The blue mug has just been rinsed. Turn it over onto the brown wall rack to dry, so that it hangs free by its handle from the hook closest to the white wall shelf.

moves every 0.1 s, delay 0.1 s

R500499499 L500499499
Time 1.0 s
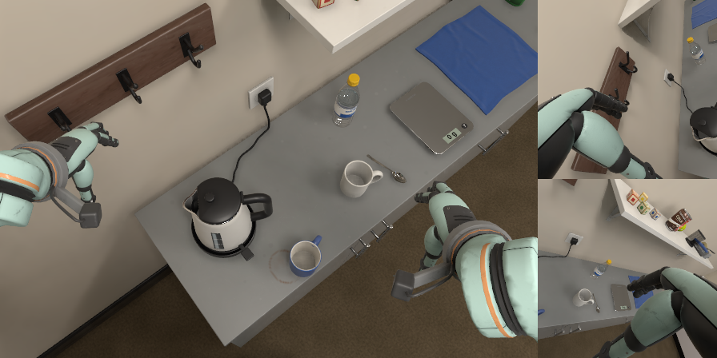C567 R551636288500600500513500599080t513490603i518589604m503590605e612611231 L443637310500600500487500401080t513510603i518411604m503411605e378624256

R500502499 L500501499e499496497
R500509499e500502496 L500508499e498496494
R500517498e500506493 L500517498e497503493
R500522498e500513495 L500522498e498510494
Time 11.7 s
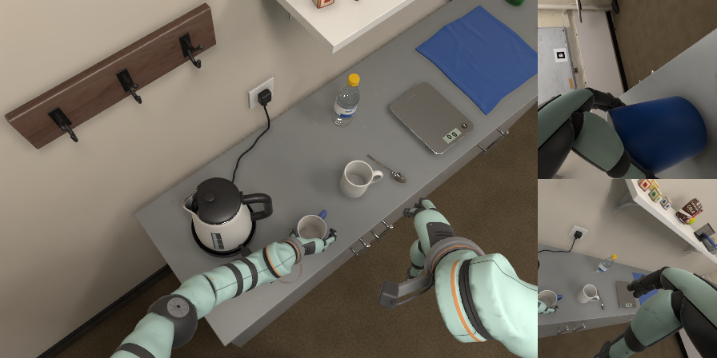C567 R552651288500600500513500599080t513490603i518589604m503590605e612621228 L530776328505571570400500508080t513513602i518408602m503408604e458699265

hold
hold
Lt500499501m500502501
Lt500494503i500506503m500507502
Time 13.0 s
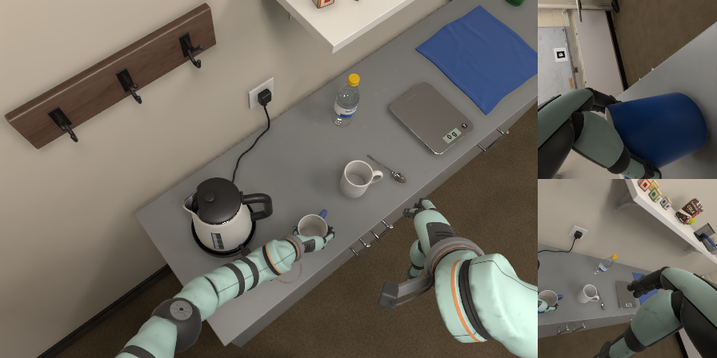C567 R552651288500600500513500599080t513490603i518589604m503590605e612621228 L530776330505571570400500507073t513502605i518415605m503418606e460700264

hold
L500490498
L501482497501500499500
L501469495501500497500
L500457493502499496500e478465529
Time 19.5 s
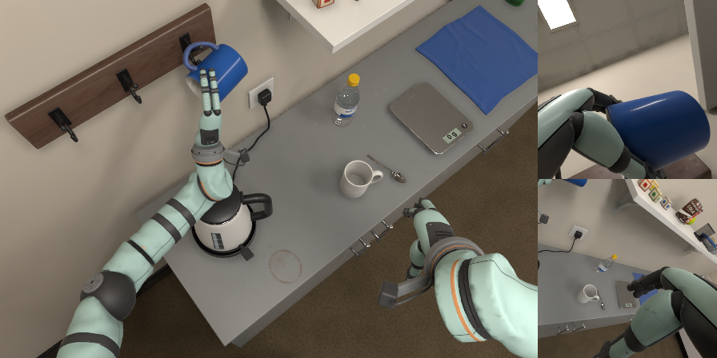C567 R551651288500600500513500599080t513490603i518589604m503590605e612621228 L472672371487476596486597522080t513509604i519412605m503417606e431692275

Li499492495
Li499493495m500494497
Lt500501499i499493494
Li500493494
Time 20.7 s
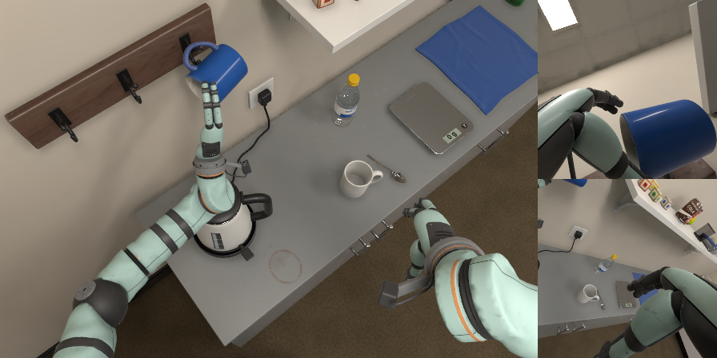C567 R552651288500600500513500599080t513490603i518589604m503590605e612621228 L473673365486476596486597522080t513519599i518402599m503402600e426697271

L513503463e492513488
L516503462t500502499e495512489
L516503465
L512502473
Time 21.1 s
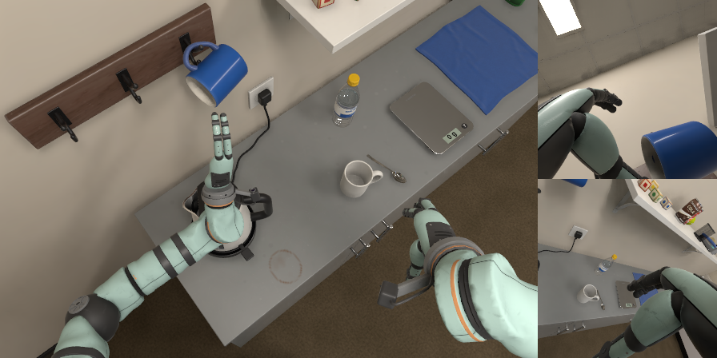C567 R551651288500600500513500599080t513490603i518589604m503590605e612621228 L479675349486477596486597521080t512521597i518400597m503400598e422703266

L507500483
L502499492
hold
L499499499
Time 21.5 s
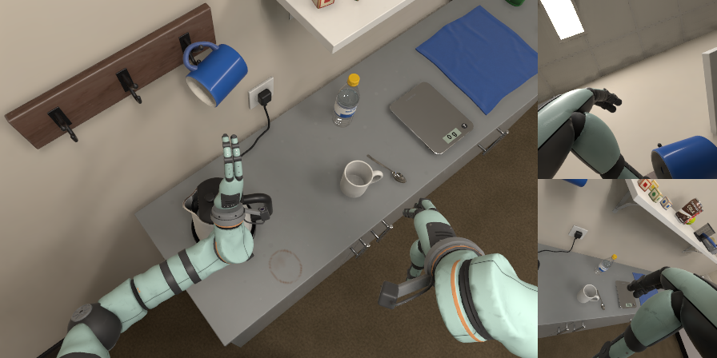C567 R552651288500600500513500599080t513490603i518589604m503590605e612621228 L483676341486477596486597521080t513522597i518400597m503399598e422706263

hold
hold
hold
hold
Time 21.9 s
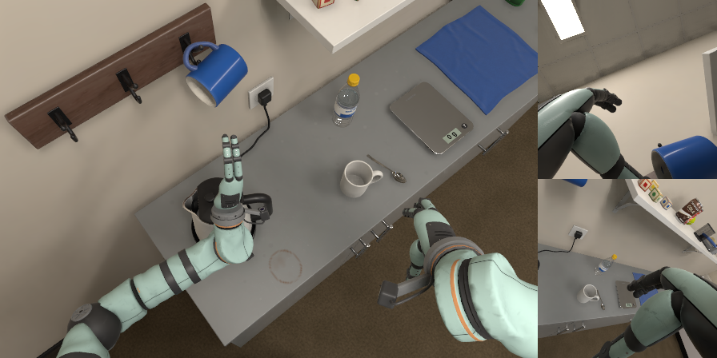C567 R551651288500600500513500599080t513490603i518589604m503590605e612621228 L482676341486476596486597522080t513522597i518400597m503399598e422706263

hold
hold
hold
hold
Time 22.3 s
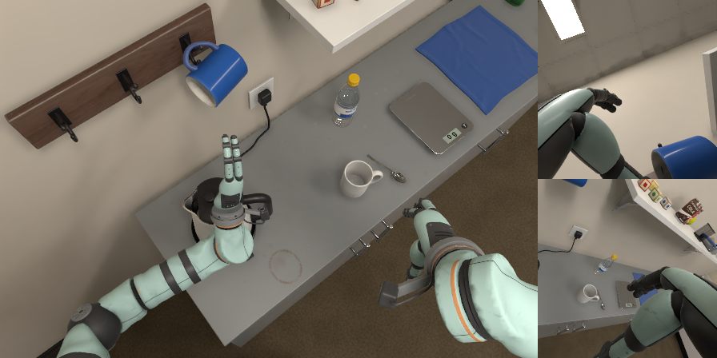C567 R551651288500600500513500599080t513490603i518589604m503590605e612621228 L483676341486476596486597522080t513522597i518400597m503399598e422706263

done
